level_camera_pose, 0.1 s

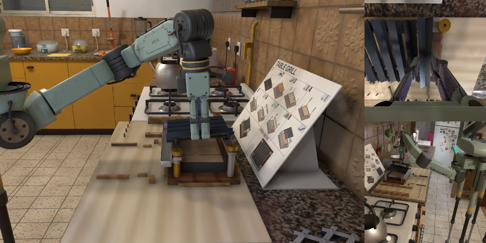R 47 267 689, 9 100 1, 3 0 -100, 25. Base. Camera 401, 0 34 94, 100 -1 0
R512567422509600501503500400025 B500500500

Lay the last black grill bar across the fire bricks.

R512568422509600501503500400014
